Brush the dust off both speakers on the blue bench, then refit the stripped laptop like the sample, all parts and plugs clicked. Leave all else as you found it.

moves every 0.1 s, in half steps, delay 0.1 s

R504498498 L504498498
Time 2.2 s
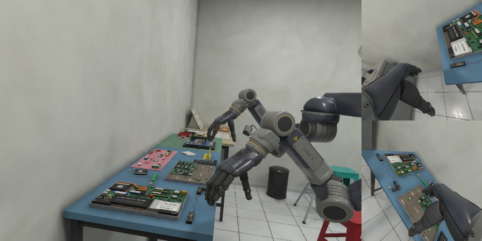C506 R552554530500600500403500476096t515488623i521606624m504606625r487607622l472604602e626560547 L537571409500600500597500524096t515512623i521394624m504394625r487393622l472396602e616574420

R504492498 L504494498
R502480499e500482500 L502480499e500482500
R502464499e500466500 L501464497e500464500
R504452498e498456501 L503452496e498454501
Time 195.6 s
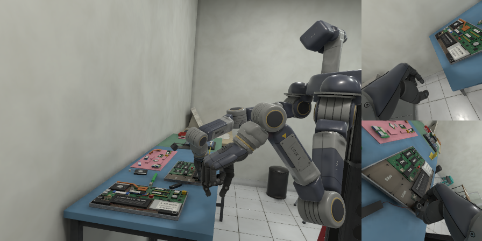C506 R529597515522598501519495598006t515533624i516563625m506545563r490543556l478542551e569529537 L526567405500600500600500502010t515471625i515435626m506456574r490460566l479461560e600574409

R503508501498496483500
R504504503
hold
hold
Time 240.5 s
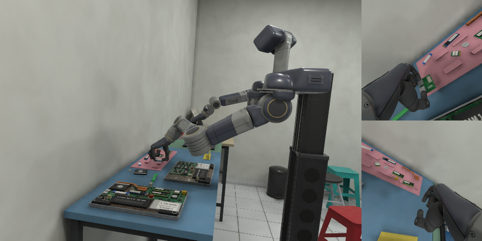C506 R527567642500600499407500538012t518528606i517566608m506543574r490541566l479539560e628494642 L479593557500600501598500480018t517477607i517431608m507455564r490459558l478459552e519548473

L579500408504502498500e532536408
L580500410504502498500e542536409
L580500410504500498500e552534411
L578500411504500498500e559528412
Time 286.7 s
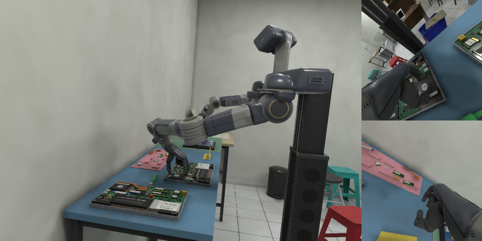C506 R527567642500600500407500537014t517527606i518567608m506544574r490540566l478539559e629503643 L501597528500600505401499517049t515485624i524421625m506420625r490459562l479461558e514536470

Lt500502500r500500502l500500502
Lm501500500
L501490497r500500502
L501476497r500500502
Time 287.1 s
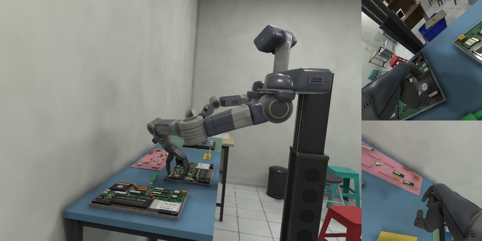C506 R527567642500600500407500537014t517527606i518567608m506544574r490540566l478539559e629503643 L501596528500600505401499517052t515487624i524420625m506420625r490459564l478461559e514536470

L501468497
L503468496
L503474496r500501501
L501486497
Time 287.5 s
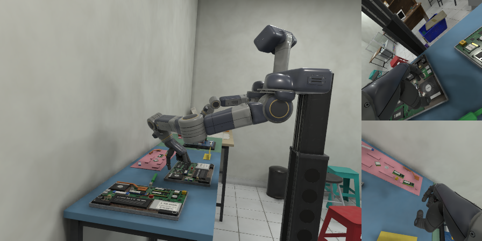C506 R527567642500600500407500537014t517527606i518567608m506544574r490540566l478539559e629503643 L501590527500600505401499517052t515487624i524420625m507420625r490459565l478461560e513534468

hold
L502498499
hold
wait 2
R492506462500480500500t500501500i500498499 L499494476500478500500e501500466
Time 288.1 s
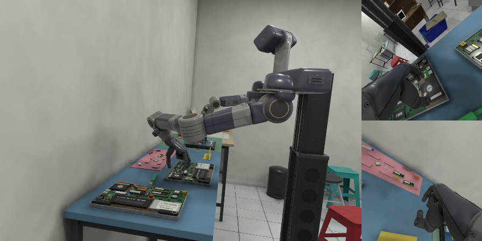C506 R527567642500600500407500537014t517527606i518567608m506544574r490540566l478539559e629503643 L501589528500600505401499517052t515487624i524420625m507420625r490460566l478461560e513534469

R482514424500456500500t500504499i500496498m500500498r500500498l501501499 L494490454499454498500e508508427
R474518399500442500500t500501500i500499500m500499500r501500500l501500500 L493486437501442497500e516516407
R470520387500434500500t500503499i500498499m500500499r500500499l500500499 L492484430501436497500e525520402
R471522385500432500500t500502501i500499501m500500501r500500501l500500501 L492484430500432496500e535520401
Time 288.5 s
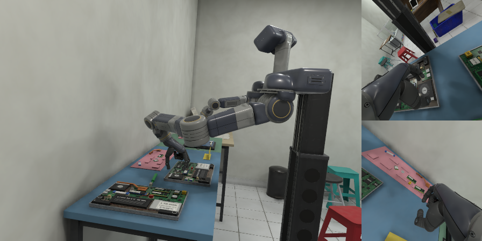C506 R524570629501600500400501510010t518529606i518564607m506544573r490540565l479539559e625505644 L500587519499600504401500488052t515487624i524420625m507420625r490460566l478461560e515536455

R472524387500432500500t500501500i500498500 L491484433500432496500
R471524389500432500500t500502499i500496499m500500498r500501498l500501499 L491484433498432496500
R471522389498432501500t500500499i500499500m500500501r500500501l500500501e410536508 L492484430499432498500
R472522387498432501500t500500501i500501500r500500501l500500501e402538500 L492484430499434498500
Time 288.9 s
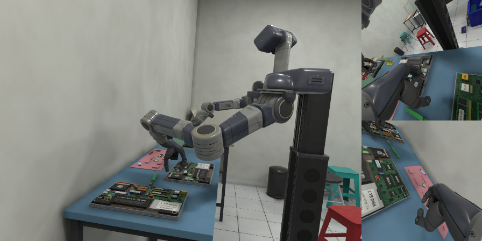C506 R517575604501600501409501459007t517531606i518563607m506544573r490540565l479539559e610513647 L498584504500600504420502440052t515487624i524420625m507420625r490460566l478461560e525540434

R472522387501432502500t500500501e393540492 L492482430499434498500e563510430
R470522387501432502500e385540480 L493484432499434498500e567508437
R471524389500432500500e381538468 L493484432499432498500e570510444
R471524389498432501500e380536453 L491484433499432498500e570512453
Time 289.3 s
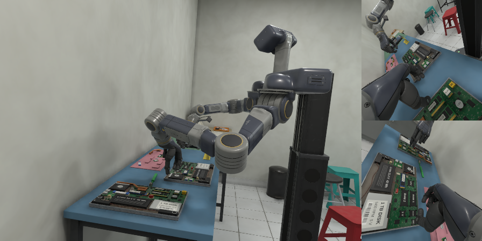C506 R511580579500600501442501419007t517531606i518563607m506543574r490540566l478539560e587520645 L496580489499600503460502408052t515487624i524420625m507420625r490460566l478461560e540544418

R471522389498434501500e380534440 L491484433499434498500e570510460
R473522388500434500500e381530424 L493484432499434498500e568508466
R473522388501432502500e384524408 L493482432499432498500e566506471
R473522393499434503500e395518398 L492482435499432498500e564502476
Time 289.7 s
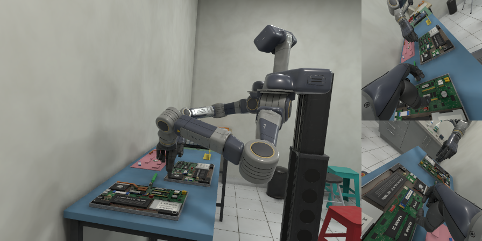C506 R504587551501600501496501400007t517531606i518564607m506543574r490540566l478539560e554529626 L493576472499600502517502402052t515487624i524420625m507420625r490460566l478461560e561546407

R475520405498442501500e412512397 L492484435499434498500e558500482
R485512436498462501500 L493484434499434498500e554500484
R495506469501480502500 L493482434497432499500e549500486
R500500491 L493482438497432499500e542496490
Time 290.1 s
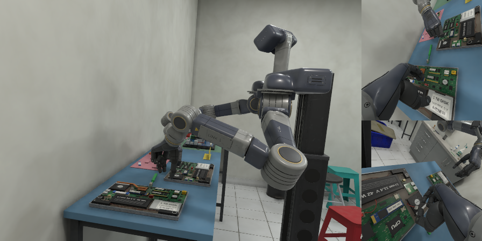C506 R499590533501600500532500405007t517531606i518564607m506543574r490540566l478539560e541530609 L491573457500600501564501423052t515487624i524420625m507420625r490460566l478461560e574546404

R500498500498498501500 L493482438498434501500e534494492
L492482435498434501500e526494494
R503500501 L492484435499432498500e517492494
L491484437499436498500
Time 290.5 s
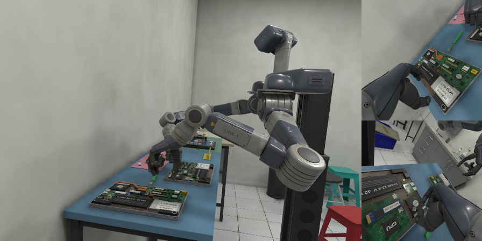C506 R499590532500600500535500406007t517531606i518564607m506543574r490540566l478539560e541531609 L490570444500600500591500459052t515487624i524420625m507420625r490460566l478461560e579546402

L493484445498442501500
L497488463498462501500
L501494484500482500500
L502498495500492500500
